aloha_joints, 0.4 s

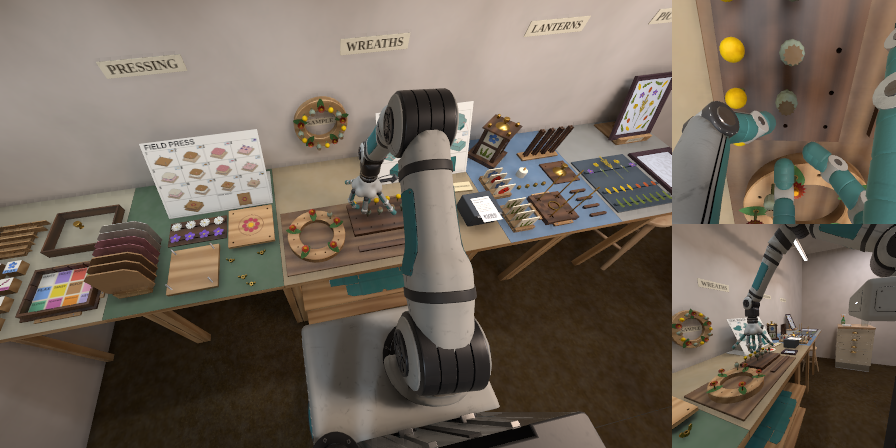R joints 6 53 91 2 37 -136, 631 -53 103, -1 2 -100, -63 78 2, 34, tips 0 -25 147, 110 -35 132, 15 20 146, -14 20 147, -113 -37 129. Torso joints 858. Base. Camera 13 173 942, 55 -10 -83, -19 -98 0
[0.101, 0.917, 1.590, 0.029, 0.647, -2.374, 0.21, 0.000, -0.025, 0.147, 0.110, -0.035, 0.132, 0.015, 0.020, 0.146, -0.014, 0.020, 0.147, -0.113, -0.037, 0.129, 0.858, 0.000, 0.000, 0.000]

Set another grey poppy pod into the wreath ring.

[0.127, 0.940, 1.592, -0.003, 0.607, -2.383, 0.21, 0.000, -0.025, 0.147, 0.114, -0.036, 0.128, 0.015, 0.020, 0.147, -0.015, 0.020, 0.147, -0.113, -0.037, 0.129, 0.858, 0.000, 0.000, 0.000]
